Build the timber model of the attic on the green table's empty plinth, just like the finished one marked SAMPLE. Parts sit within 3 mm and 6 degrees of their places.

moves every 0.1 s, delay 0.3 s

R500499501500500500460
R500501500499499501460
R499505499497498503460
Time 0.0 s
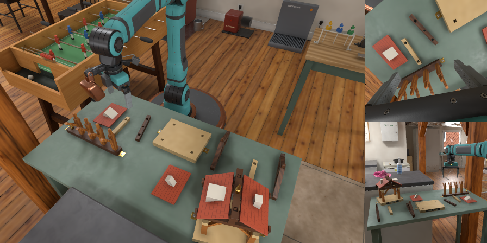C545 R440651431500600500569500428110

R497510496494497506463
R496514494491495509500
R494518491488494511500
R494522490485492513500
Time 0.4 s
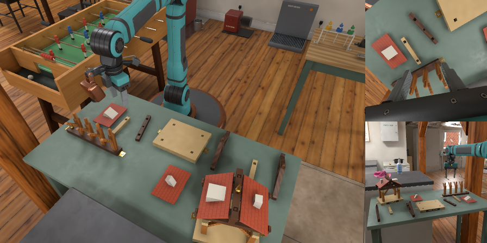C545 R440652430498600498570500429051

R493524489483491515500
R493524488482491515500
R493524487481491515500
R493523487480491514500
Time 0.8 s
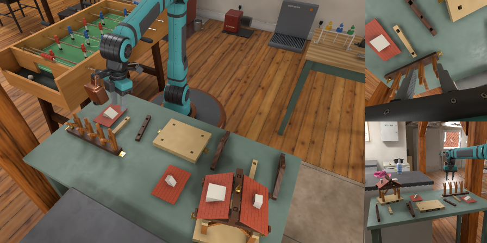C545 R438659427486598485575500434042

R493523486480491514500
R493522486480490513500
R494520485481491512500
R494516486482492511500
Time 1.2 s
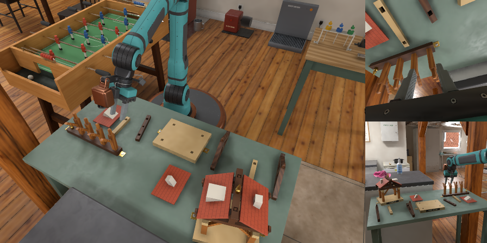C545 R435667422474589463581500442042

R495513488486494508500
R495510489490496505500
R496507492
R498504496497499502500
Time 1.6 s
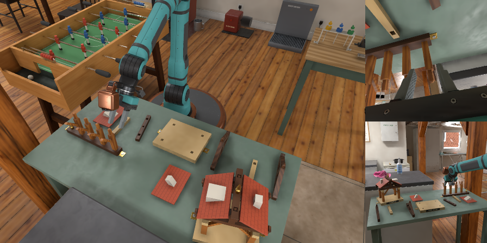C545 R433674417467575443587500450042

hold
R500499501
R500499501500500500500
hold
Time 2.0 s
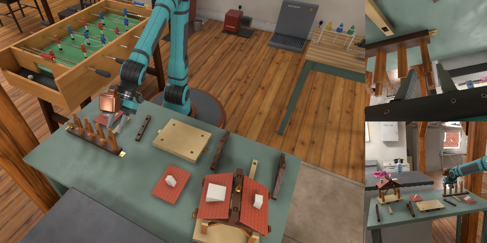C545 R432677415466570437588500453042

hold
R498503494
R496507488
R493514483
R492517482
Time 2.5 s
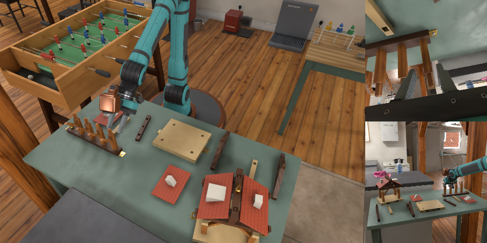C545 R432677415466570437588500453042

R493515485
R495510490
R497505495
hold
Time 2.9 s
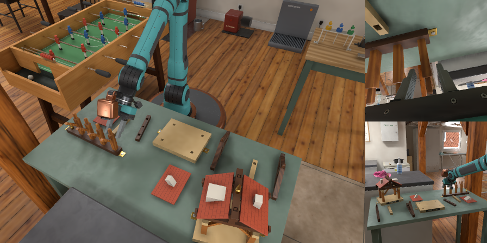C545 R430681410466570437588500453042

R500500500
R500499501500500499460
R501499501500500499460
R500499501500500500473
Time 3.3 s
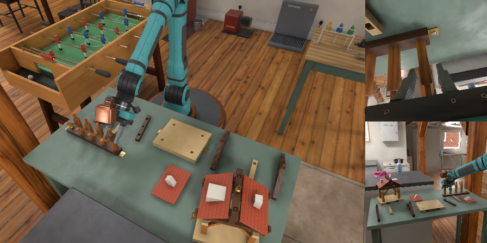C545 R428683407466570437588500453042

hold
hold
hold
hold
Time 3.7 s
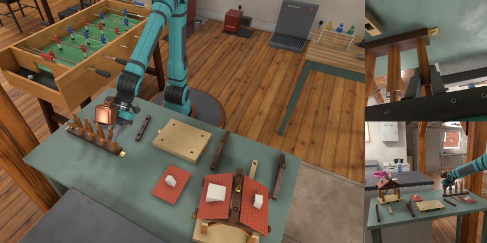C545 R428683407467570437588500453017

hold
hold
R501498502
hold
hold
R500498501
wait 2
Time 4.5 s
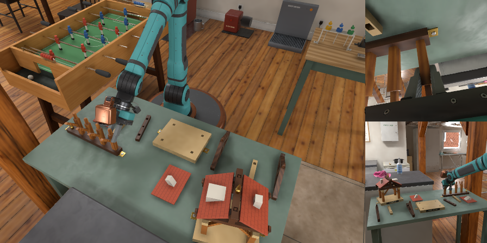C545 R428683407466570437588500453017

R500492501
R501484501
R502474501500498500500
R504469501500495500500
R509471502500488500500
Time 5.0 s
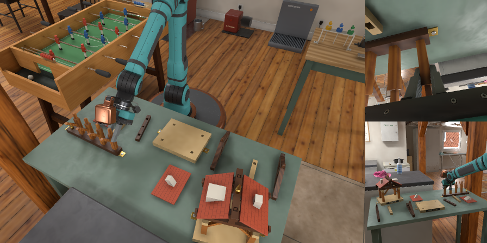C545 R428682407466570437588500453017

R516477503499482500500
R523484504499478500500
R528489504499476500500
R530492505499475500500
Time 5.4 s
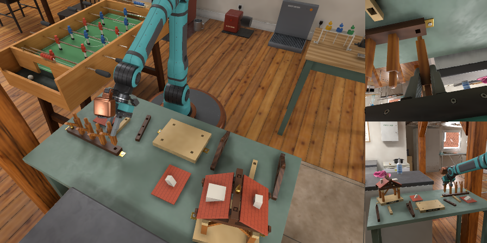C545 R430674407471571435591500460017

R531494506500475499500
R531496506500475499500
R531497507500475500500
R531498507499475500500
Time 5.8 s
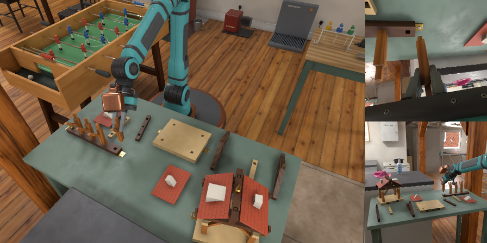C545 R439670409489570429599500485017

R531498508500475500500
R532498508500474499500
R531499508500474499500
R531499508500475499500
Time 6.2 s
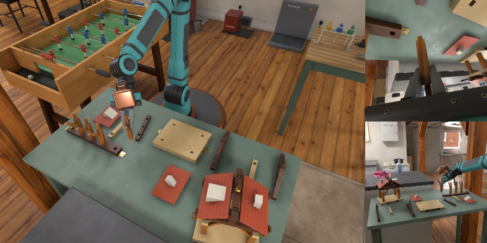C545 R450670411512570430599500516017

R531499509500475500500
R531499509500475500500
R531500510500475500500
R530501510500475500500
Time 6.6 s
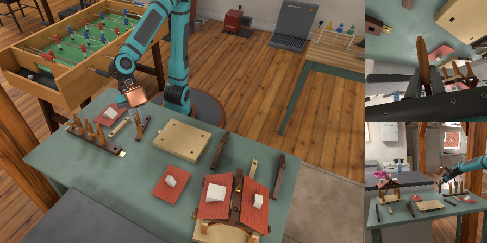C545 R459670413529570435591500540017

R530501510500475500500
R529502510501475500500
R528504510501475499500
R523508509501477499500
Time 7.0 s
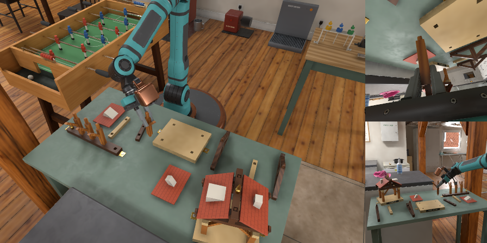C545 R470670416547570446574501567017

R518510508500481499500
R512512506500486500500
R506513504
R502510502501496500500
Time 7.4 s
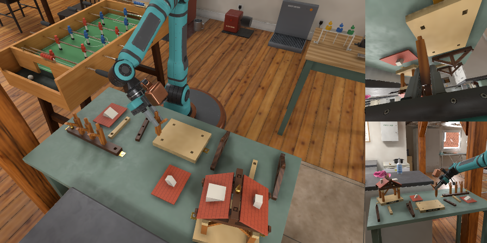C545 R478672419560570461554500584017

hold
hold
hold
hold
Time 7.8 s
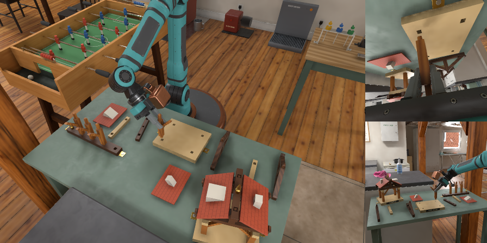C545 R480676419563570465548500588017

R501504502500499501500
R502509502
R502514501
R501516501
R501515501
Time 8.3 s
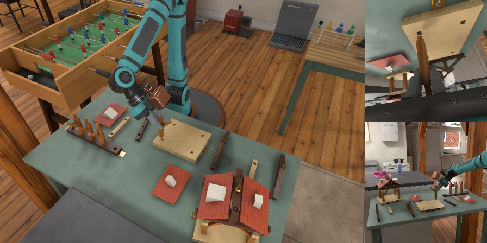C545 R480677420563570466548500588017

R500511501
R500506501
hold
hold
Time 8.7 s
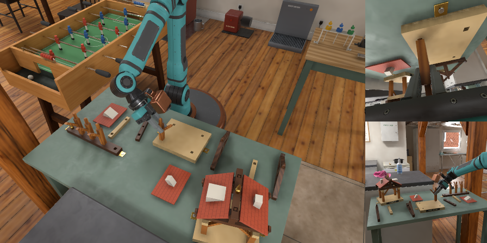C545 R480682420563570466547500588017

R500500501500500500517
hold
hold
hold
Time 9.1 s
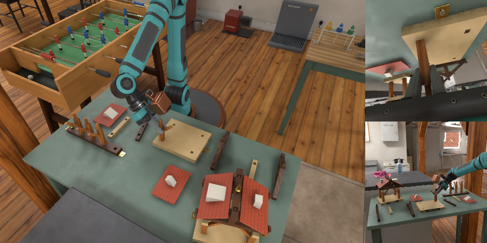C545 R480683420563570466547500588017

R500498502
R496494504
R491488506
R483479511
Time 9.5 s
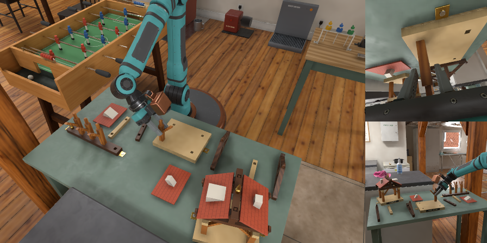C545 R480683419563570467547500588034

R476471514500501500508
R470469515500505500500
R467471514500511500500
R467479511500518501500
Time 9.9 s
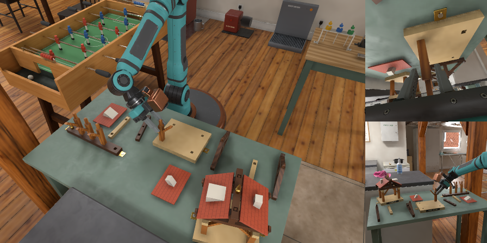C545 R476679422563570467547500588034

R467486508500521501500
R467492505499523501500
R467495504499524500500
R467497504500525500500
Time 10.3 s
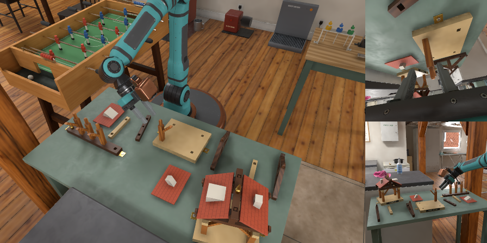C545 R464670426556571457561500579042

R467498505500525500500
R467499504500524500500
R466499504500524501500
R466499504500524501500
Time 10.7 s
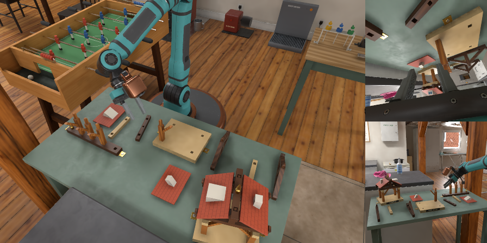C545 R455669427544570444578500562042

R466499505500525501500
R466500505499525500500
R466499505499525500500
R466500505499524501500
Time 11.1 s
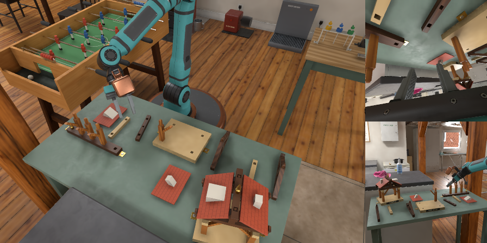C545 R443669428528571435592500539042

R466500506500524501500
R466500506500524501500
R466500506500524500500
R465500505500524501500
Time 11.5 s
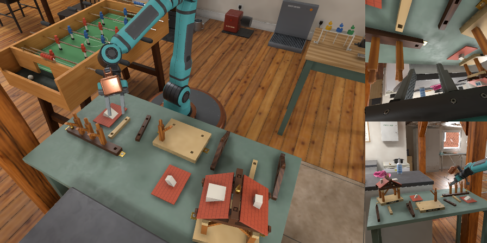C545 R432670429509570429599500512042

R465501505500525501500
R466502504500525501500
R468504503500524501500
R471506499500521501500
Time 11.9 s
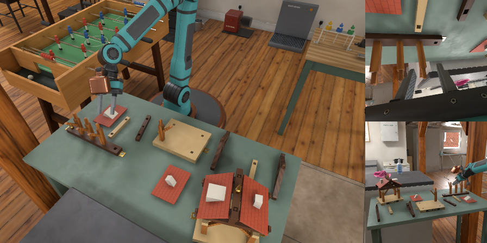C545 R420670431490570430599499485042

R476509496499518501500
R483510493499512500500
R489510492
hold
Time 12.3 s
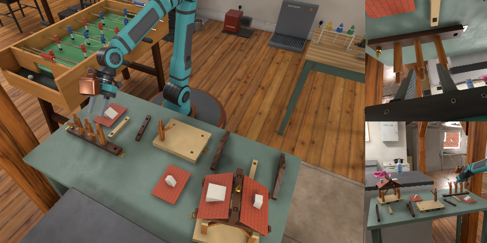C545 R410672431471570435592500460042

R498503497
hold
hold
hold
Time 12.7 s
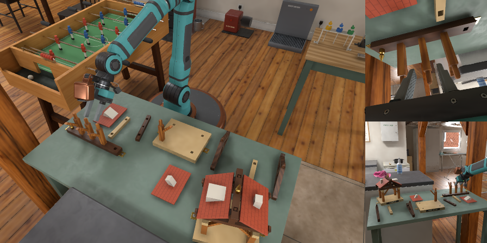C545 R406675429467570437588499453042

hold
R499503498501500501500
R497507494
R495512489
R493515485
R493516485
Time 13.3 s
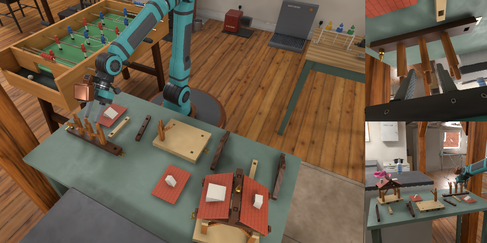C545 R406676429466570437588500453042

R493514487
R495510491
R497506495
R499503498
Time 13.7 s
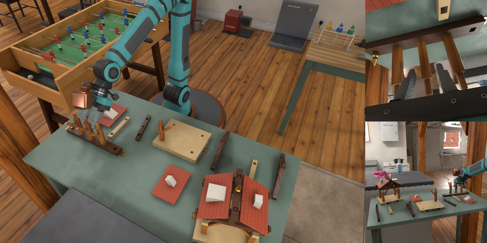C545 R403681424466570438588501453042

hold
R500499500
R500499500500500500460
R500499500500500500460
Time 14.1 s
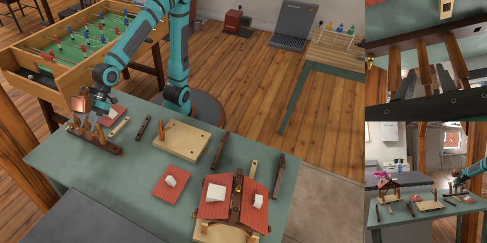C545 R402684422466570437588501453042

R500499501500500500460
R500499501500500500478
hold
hold
hold
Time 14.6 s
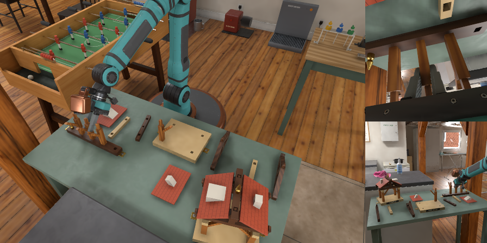C545 R402684422466570437588500453017

hold
R501491501
R501483501
R502470501500498500500
R503461501500496500500
R507453501500489500500
R514451502500483500500
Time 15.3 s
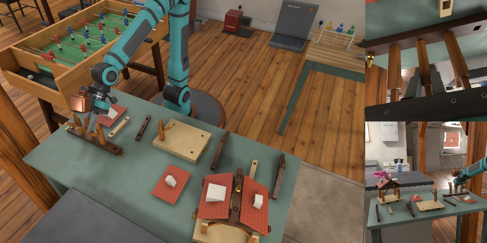C545 R402681422466570438588501453017

R526454503499478500500
R537461506499475500500
R547474508499474500500
R553487510499474499500
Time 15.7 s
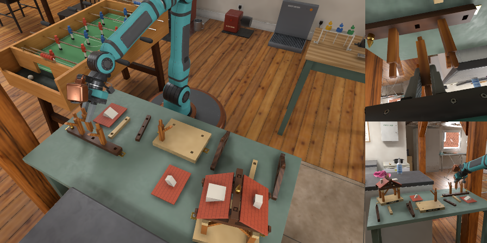C545 R404668422472571435592501461017

R556498511500474499500
R557504512500474499500
R557508512500474499500
R558509513500474499500
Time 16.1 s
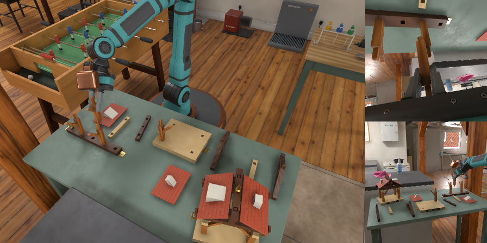C545 R417659424491570429599501489017

R558509513500474499500
R558509514500475499500
R557509514500475499500
R558510514500474500500
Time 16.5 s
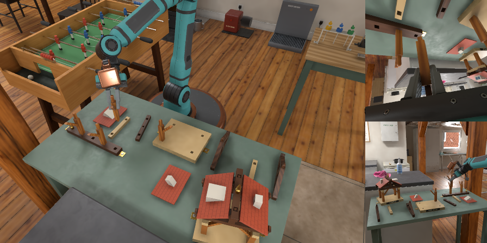C545 R436661428512570430598501518017

R557510514500474500500
R557510515501474500500
R557510516501474499500
R557510516501474499500
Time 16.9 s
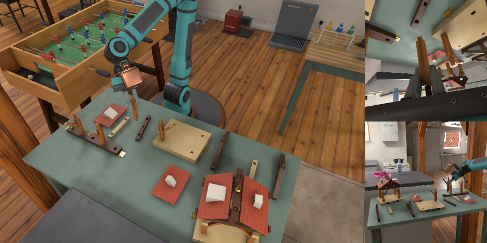C545 R455664432531570436590501545017

R556510516501475499500
R553512516500475499500
R546516514500478499500
R538519512501482499500
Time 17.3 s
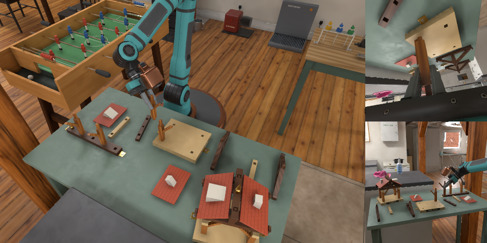C545 R473667436548570448573501569017

R525520508501488500500
R513518505501493500500
R505513503
hold
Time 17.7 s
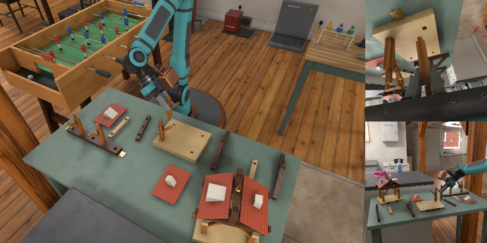C545 R490672441561570463552500586017

hold
hold
hold
R500504500
